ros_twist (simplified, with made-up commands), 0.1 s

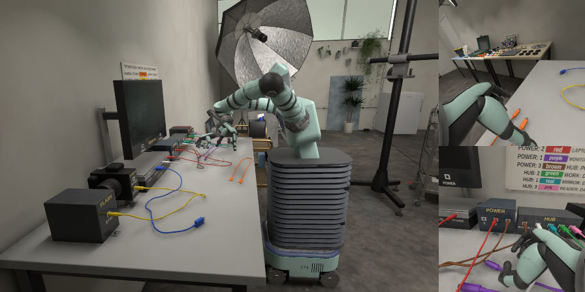R 602 123 46, 20 62 -76, 95 -31 0, 12, tips 14 22 91, 14 56 92, 5 37 62. L 441 410 141, 29 40 -87, 82 -58 1, 61, tips 13 11 103, 13 -89 104, 5 -37 62. Base. Camera 373 1388 423, 10 -96 -27, -100 -9 -2

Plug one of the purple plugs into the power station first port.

right_twist: {linear: {x: 0.015, y: 0.053, z: -0.048}, angular: {x: 0.00, y: 0.00, z: -0.09}}
right_gripper: {position: 0.012}
right_thumb: {thumb_x: 0.000, thumb_y: 0.000, thumb_z: 0.000}
right_index: {index_x: 0.000, index_y: 0.000, index_z: 0.000}
right_middle: {middle_x: 0.000, middle_y: 0.000, middle_z: 0.000}
left_twist: {linear: {x: 0.000, y: 0.000, z: 0.000}, angular: {x: 0.00, y: 0.00, z: 0.00}}
left_gripper: {position: 0.061}
left_thumb: {thumb_x: 0.000, thumb_y: 0.000, thumb_z: 0.000}
left_index: {index_x: 0.000, index_y: 0.000, index_z: 0.000}
left_middle: {middle_x: 0.000, middle_y: 0.000, middle_z: 0.000}
cmd_vel: {linear: {x: 0.000, y: 0.000}, angular: {z: 0.00}}
